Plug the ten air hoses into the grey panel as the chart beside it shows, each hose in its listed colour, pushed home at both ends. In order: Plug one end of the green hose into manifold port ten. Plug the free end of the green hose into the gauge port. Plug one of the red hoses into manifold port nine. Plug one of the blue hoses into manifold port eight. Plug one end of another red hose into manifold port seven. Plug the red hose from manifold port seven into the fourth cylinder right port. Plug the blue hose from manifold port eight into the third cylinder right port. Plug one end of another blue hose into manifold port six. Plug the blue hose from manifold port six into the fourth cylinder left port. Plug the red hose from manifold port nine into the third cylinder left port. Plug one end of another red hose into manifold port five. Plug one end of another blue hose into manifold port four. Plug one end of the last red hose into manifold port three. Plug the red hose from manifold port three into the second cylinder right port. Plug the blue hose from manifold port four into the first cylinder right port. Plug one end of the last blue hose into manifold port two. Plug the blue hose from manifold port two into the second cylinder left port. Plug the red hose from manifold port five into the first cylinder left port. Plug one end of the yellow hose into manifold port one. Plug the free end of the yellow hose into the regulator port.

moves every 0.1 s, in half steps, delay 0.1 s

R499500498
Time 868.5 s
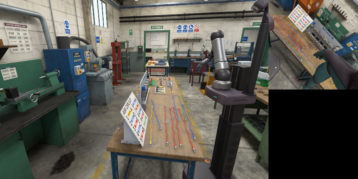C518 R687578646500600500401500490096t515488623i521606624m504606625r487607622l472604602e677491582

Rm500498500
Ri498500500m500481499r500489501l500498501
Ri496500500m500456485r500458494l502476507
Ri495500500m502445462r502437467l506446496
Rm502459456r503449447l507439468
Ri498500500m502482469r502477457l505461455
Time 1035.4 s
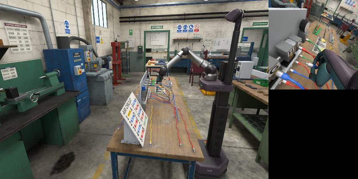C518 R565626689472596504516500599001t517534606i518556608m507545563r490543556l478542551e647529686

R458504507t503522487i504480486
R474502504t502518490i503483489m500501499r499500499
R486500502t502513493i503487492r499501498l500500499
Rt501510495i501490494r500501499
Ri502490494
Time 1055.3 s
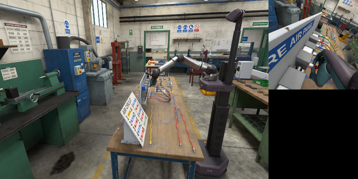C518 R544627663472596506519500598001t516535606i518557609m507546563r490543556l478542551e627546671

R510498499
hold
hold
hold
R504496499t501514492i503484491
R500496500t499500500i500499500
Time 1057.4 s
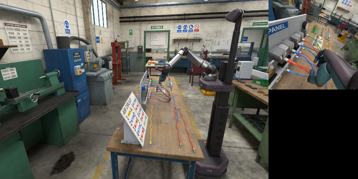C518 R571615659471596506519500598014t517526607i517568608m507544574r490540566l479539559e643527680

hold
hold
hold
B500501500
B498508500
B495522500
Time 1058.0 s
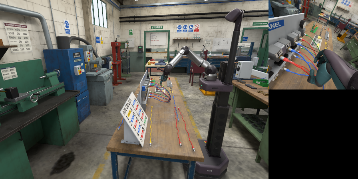C518 R575615658472596506519500598014t517526607i517568608m507544574r490540566l478539560e644526680

B491539500
R503498491 B489551500
B487557500
B488556500
B489549499
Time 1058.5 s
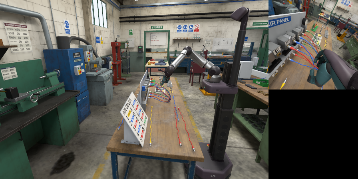C518 R576615638472596506519500598014t517526607i517568608m507544574r490540566l478539560e645526660

B492537499
B495522500
hold
hold
hold
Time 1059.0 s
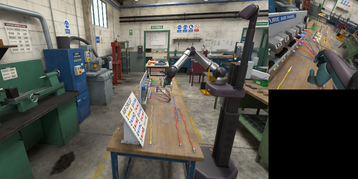C518 R577615621472596506519499598014t517526607i517568608m507544574r490540566l478539560e647526643

hold
R502498493500500500500
R503498497
hold
hold
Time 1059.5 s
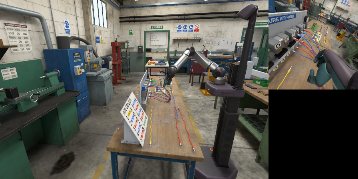C518 R577615622472596506519500598014t517526607i517568608m507544574r490540566l478539560e646526643

R503502489500496500500
R504506472500492500500
R504514444501482502500
R505522419501474502500
R507530393499466502500
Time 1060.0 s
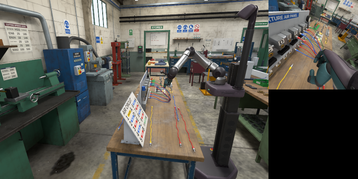C518 R577617616471596504513500599014t517526607i517568608m507544574r490540566l478539560e645526642

R508536376499462502500
R508538368499458504500e454526451
R507538366499458504500e453530448
R507538366499458502500e451532444
R507536366499458502500e454532439
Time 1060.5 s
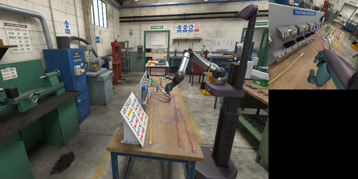C518 R578623593469595497488500599014t517526607i517568608m507544574r490540566l478539560e637530633

R508536368499458502500e455534436
R508538368499458502500e459536433
R508538368497458503500e462538430
R507538366497456503500e465538427
R507536366497456503500e469538426
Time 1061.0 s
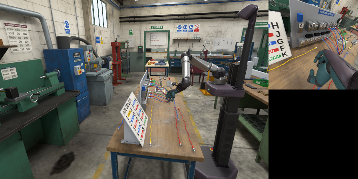C518 R579632562471595486456500590014t517526607i517568608m507544574r490540566l478539560e628537619

R507536366497456503500e471542427
R508536368499458502500
R508538368499458502500
R508536368497458503500
R508536368497458503500
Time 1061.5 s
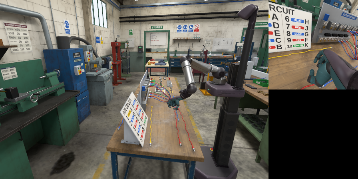C518 R580640533475594476431500572014t517526607i517568608m507544574r490540566l478539560e622545603

R508536368497458503500e490546426
R506536369497456503500e492550427
R506538369497456503500e495552430
R505536367496458501500e500552431
R505536367496458501500
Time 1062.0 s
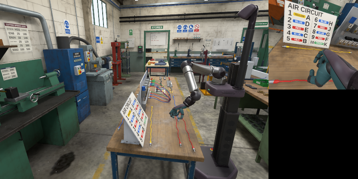C518 R581649505483593468412500548014t517526607i517568608m507544574r490540566l478539560e620555587

R503536367496458501500
R504540375494460502500
R505544386494464502500
R504554411496472501500
R504562436498478501500
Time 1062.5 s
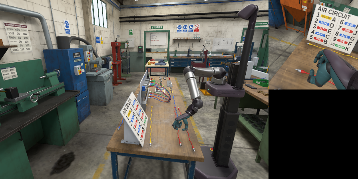C518 R582657478493592463402501521014t517526607i517568608m507544574r490540566l478539560e622566572

R502570466
R502568485
R501556498
R501538502
R501520504499500502500
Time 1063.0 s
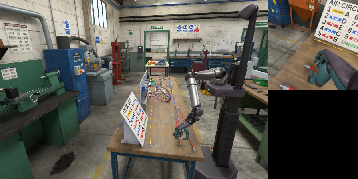C518 R582671471495592462401501514014t517526607i517568608m507544574r490540566l478539560e624576564

hold
hold
hold
R500504500t500502500i500499500
R499510496500502500500t500504498i501496498m500500499r500500499l501500499
R498518494t500503500i500497500m499500500r499500500l501500500
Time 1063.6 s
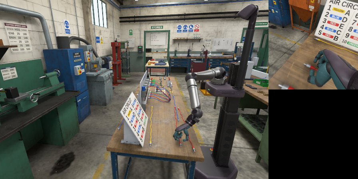C518 R582673471495592461401500514014t517527607i517568608m507544574r490540566l478539560e625578563

R498524494t500505498i501495498m500500499r500500499l500500499
R499526498t500500501i500500501m500500501r500500501l500500501e506530494
R500524500t500503499i501496499m500500499r500500499l500500499
R501520502t500498501i500501501m500500501r500500501l501500500
R501514502
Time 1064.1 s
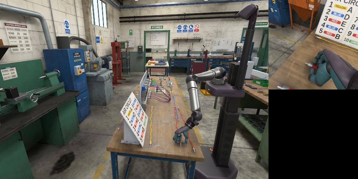C518 R581678470495592462401500514007t518531606i518563607m506543574r490540566l479539560e626583562

hold
hold
hold
hold
Ri499501500
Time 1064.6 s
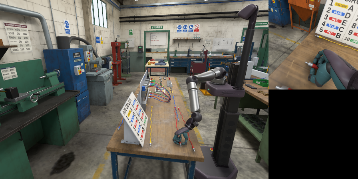C518 R581680470494592461401500514009t518530606i518564607m506543575r490540566l479539559e626584561

Rt500499501
Rt500502501i500497501
Rt500504501i501496501
Ri501495500
Rt500504500i501495500
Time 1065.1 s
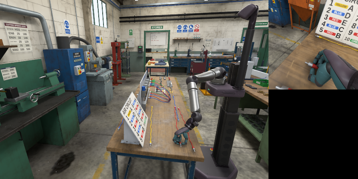C518 R581680470494592461401500514006t518531606i518562608m506543575r490540566l479539559e626584561

Ri500495500
R502502501t500503498i501495497m500500499r500500499
Rt501511493i502488492m500500497r500500497l500500498
Rt502519488i504483487l500500497
Ri504483489m500500497r500500497
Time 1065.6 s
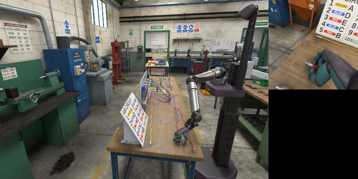C518 R581680470494592461401500514002t518534606i519558607m507543573r490540565l479539559e626585561

Rt501516492i503485492m500500497r500500497l501500497
Rt501512495i502488495m500500497r500500497
Rt501513494i502487494m500500497r500500497l500501498
Rt501515492i503485492m500500497r500500497l500500498
Rt502517490i503483489m500500497l500500498
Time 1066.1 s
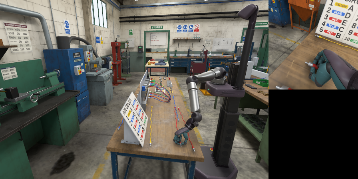C518 R581680470494592462401500514001t518535606i520558607m507544569r491540561l479539555e626585561

Rt502519488i501481487m500500497r500501497l500501498
Ri503482488m500500497l500501498
hold
Rm500501498r499501499l500501499
hold
hold
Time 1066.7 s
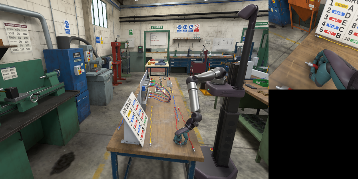C518 R581680470494592462401500514000t518535605i519557607m507544564r491541557l479541552e626585561

R503494495t503520487i504480487r500502499
R500482487t503522486i504479486
R497460478498502501500
R496436472495504504500t503518489i504482489m500501499l500501499
R494412479491510511500t502514492i502486492m500501498r499501498
R491392492486514517500t502510495i502490495
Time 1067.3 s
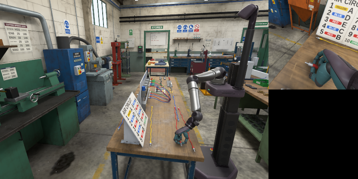C518 R581675467494592461401500515001t518535606i519557607m507545563r490543556l478542551e627582560

R491378511480520523500t501509495r500500499
R488368529477524528500t501510495m500500501r500500501e487428531
R488364537473526529500t502513493i501488492e486432538
R489362539474528531500t502515492i501485491
R488362537472528532500t503517490i503484489l500499501
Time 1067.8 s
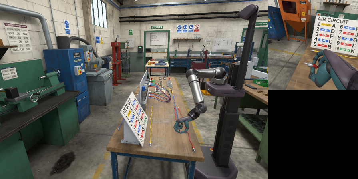C518 R577651468474583452405487530002t518535606i520557608m507546562r490544555l478543550e625568564

R489364539472528532500t503520488i504482488
R488364537472526532500t503522486i505480486
R489364539474526531500i505479485
R490364536474526531500t503522486e507452515
R492364536475524527500e507454517
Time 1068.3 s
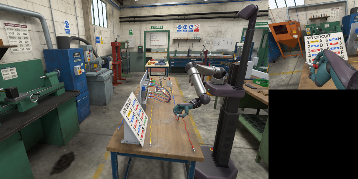C518 R574625475449566445416476549001t518535605i519557607m507546562r490544556l477542551e625555569

R495364537475520522500e508450525
R497362539476514518500e510442533
R501360537479510513500t503521487i505481487e513434542
R503358537480506508500t503519489i504483489e515432550
R505358536481504506500t502514492i503486492m500500499r500500499l501501499e518432553
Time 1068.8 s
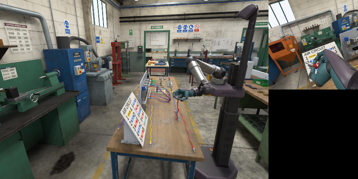C518 R571593483431545443429474566001t518535605i519557607m507546562r490544556l477542551e626543576

R505358538480504504500t501510495i502490495
R505358538478504505500
R505358538479502506500t501510495m500500501
R505358536481502506500
R507358536481502506500e529448548
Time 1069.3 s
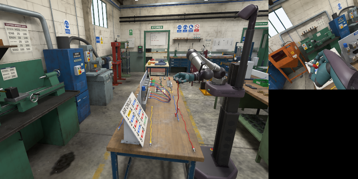C518 R571566490428535440432481571002t518534606i519557608m507546561r490544555l478542550e631529587

R507358536480504504500
R505358538480504504500
R505358538481504506500
R505360538481502506500
R508370539481502506500e529466535
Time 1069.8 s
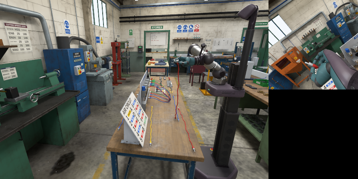C518 R572533497425523437434490575002t518534606i519557608m507546562r490544555l478542550e638517597

R507384544483504505500e527474534
R507424556486506502500
R508468569492508500500
R509518583499512498500
R510556595503514497500t502513493i503488492r500500501l500499501
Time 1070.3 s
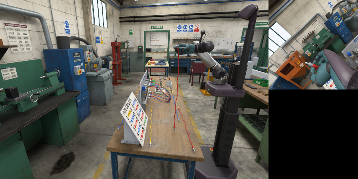C518 R572513506423514437436496577002t518534606i519557608m507546562r490544555l478542550e644511605

R512580601506516494500i502488493
R511592603508516493500e510504562
R513596603510518491500t502515492i503486491e508506554
R513596603509520489500t502517490i500484489e506508548
R514596600510524486500t503520488i501482487e505506538
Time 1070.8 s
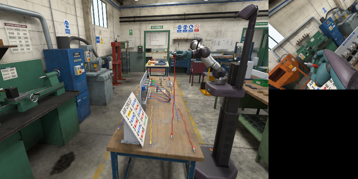C518 R574528528417519447445495583002t518535606i522557608m507546562r490543556l478542551e648511618

R513596598512526484500t503522487i503480486
R513598596512526484500t504522486i505480485
R513600596511526482500
R513600598511528482500
R513600598513528481500
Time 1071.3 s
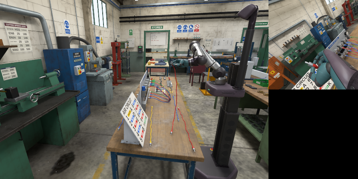C518 R576547546413530462458494591001t518535605i519557607m507546562r490543556l478542551e649512625

R513598598513528481500e485522519
R511598597511526482500
R511598597511526480500
R508598600508526479500t502520488i504481487
R508598600507526475500t501516491i503484490r500500499
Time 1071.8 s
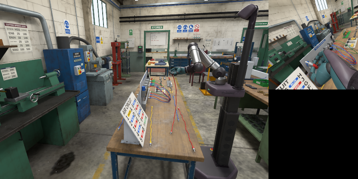C518 R578571569412545484477490597001t519535605i519557607m507546562r490543556l478542551e646516629

R506600601504524474500t501514493i503486492e489538539
R503600599501522470500t501512494i502488493e491540545
R501600600501522470500t501509496i501490495e491542547
R502598602501522470500t501510495e495540545
R501598600501522470500e494542544
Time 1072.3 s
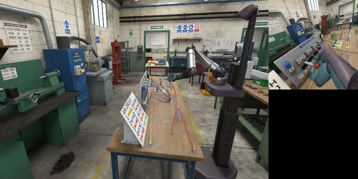C518 R578593591421562500491490599002t518534606i519557607m507546562r490543555l478542551e644523637

R501598598499522471500i502490494e494546544
R496600597499520471500t501512494i502489493
R489604593498518471500t501510495i502490494
R483600587494516475500
R485572561494510481500t502513494i503488493
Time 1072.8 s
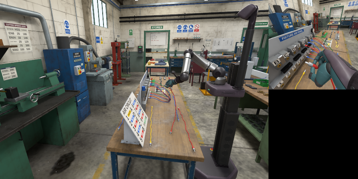C518 R578612609435575510503490599002t518534606i518557607m507546562r490543555l478542551e643533645

Rt502515492i503486491
Rt502518490i504484489
Rt502514493i503487492
Rt501510495i502490495
hold
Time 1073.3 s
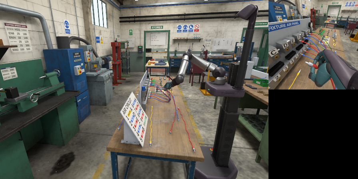C518 R576624619444582511508492599002t518535606i519557607m507546562r490543555l478542551e642537649

hold
R489534526498504492500
R474572552493506485500e490552522
R462604574489510478500e488572531
R460612581487510477500t501512494i502489493e488578531
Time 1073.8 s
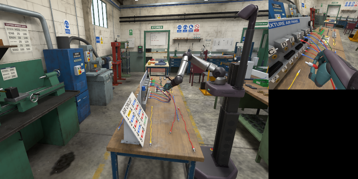C518 R574628622447584511509493599002t518534606i519557608m507546562r490543555l478542551e642540650

R460610581489510476500t502514493i503487492e488576522
R459606577489508478500t502516491i504485490e486574515
R453600573491506484500t502519489i504483488e481578506
R447590566494504487500t502521487i504481486e479576498
R442576555496504493500t503523486i505480485
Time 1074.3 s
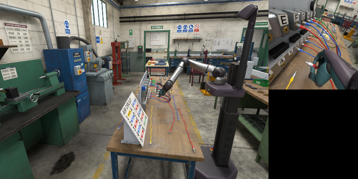C518 R565652638462592507515499599002t519535606i519557607m507546562r490543555l478542551e639556654

R438560544
R439540533t503522486
R444524521i505479485
R458510513
R473504506
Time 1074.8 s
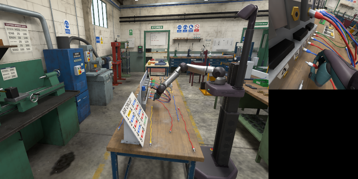C518 R554664647465594506517500599001t519535605i519557607m507546562r490543555l478542551e634568651

R487500504t502518489i504482488
Rt501514492i503486491m500500499r500501499l500501499
Rt500510495i502490494
Rt501509496i502490495
hold
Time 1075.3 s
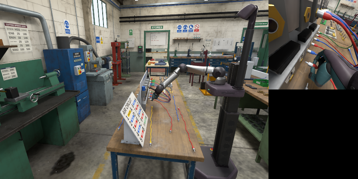C518 R549665649465593506517500599002t519535606i519557607m507546562r490544555l477542550e632570649

R502498499t501510495m500500501r500499501l501500501
R499498498500498500500
R494498500500496500500
R489500499
R485500500500496500500
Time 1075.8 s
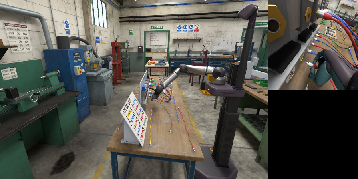C518 R548665648465593505516500599002t519534606i519557608m507546562r490543556l478542551e632570649

R487498500
R488496502501498502500
R490492501501498504500
R490490501502500508500
R492488500501500510500
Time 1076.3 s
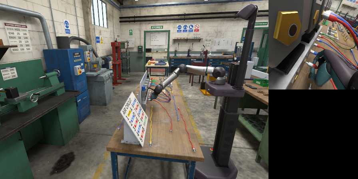C518 R545665648464593505514500599002t519534606i519557608m507546562r490543556l478542551e631571648

R494490500501500510500t501511494i502489493
R494492500t501514493i502486492
Rt501516491i502484489
Rt502518490i502482487
Rt503520488i503480485
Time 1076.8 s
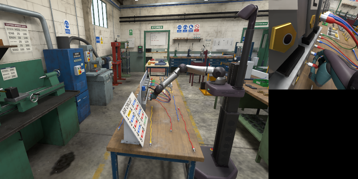C518 R544664649460591506514500599002t518535605i520558608m507546562r490543556l478542551e632571648

Rt503522486i504478483
Ri505478484
Rt504522486i506478483
R498496499501500502500t504523485i506477482
R495496497501502502500
R489496497501504502500
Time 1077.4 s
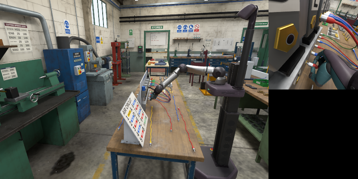C518 R544664649459591506514500599001t518536605i518558608m507546562r490543556l478542551e632571648

R482496497
R480494498501502502500
R476492497
R474490497
R474490497
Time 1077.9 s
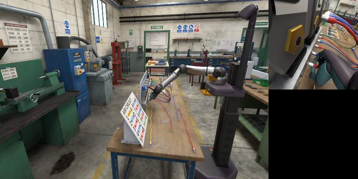C518 R542664649459591507517500599001t517536605i518558608m507546562r490543556l478542551e630572646

hold
R482490497
hold
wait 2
R491492497
R497494497
